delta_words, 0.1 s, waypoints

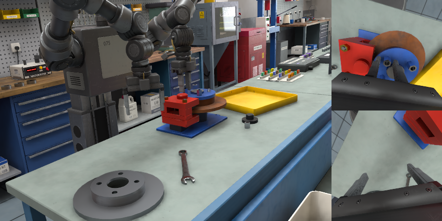R -95 319 1107, 0 100 0, 97 1 23, 110. L 58 307 1336, 0 100 0, 64 0 77, 34. Base. Camera 459, -2 29 96, 100 7 0

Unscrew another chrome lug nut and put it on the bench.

R right 0 tipaway 0 L right 0 close 24 B500500499
